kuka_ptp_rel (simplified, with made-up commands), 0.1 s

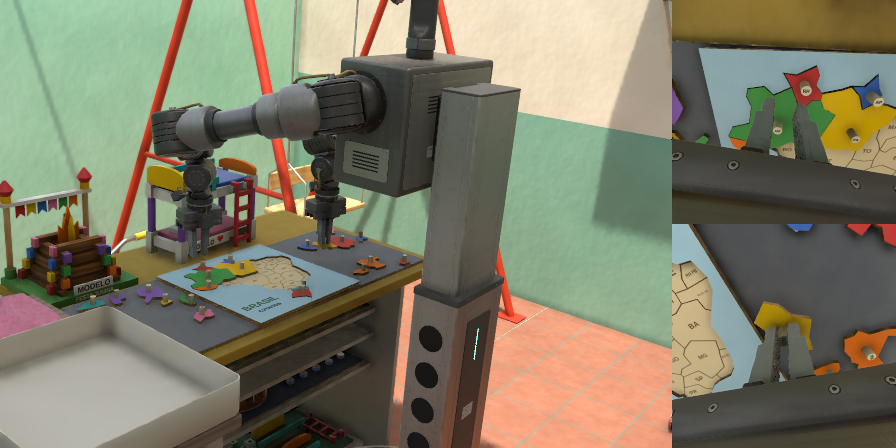R joints 77 17 -113 112 -70 -21 15, 386 -128 79, 0 0 -100, -20 -98 1, 10. L joints 74 23 -98 80 -73 -12 134, 543 195 78, 1 0 -100, -20 -98 0, 21. Torso joints 813. Base. Camera -888 1477 798, 58 -75 -31, -78 -63 7

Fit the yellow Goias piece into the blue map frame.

R: PTP_REL {A1 0.63, A2 -1.54, A3 -0.66, A4 -0.57, A5 0.47, A6 0.64, A7 -3.29}
R: GRIP(0.0)
L: PTP_REL {A1 0.06, A2 1.12, A3 -0.11, A4 1.15, A5 -0.11, A6 -0.04, A7 -0.54}
